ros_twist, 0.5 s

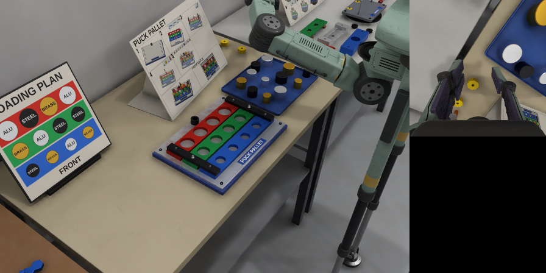R 731 -199 107, -1 0 -100, -56 83 1, 49. Base. Camera -58 1260 985, 45 -61 -66, -80 -60 1

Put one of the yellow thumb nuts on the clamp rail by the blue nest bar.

twist: {linear: {x: 0.131, y: 0.064, z: -0.075}, angular: {x: 0.00, y: 0.00, z: 0.18}}
gripper: {position: 0.049}
cmd_vel: {linear: {x: 0.000, y: 0.000}, angular: {z: 0.000}}
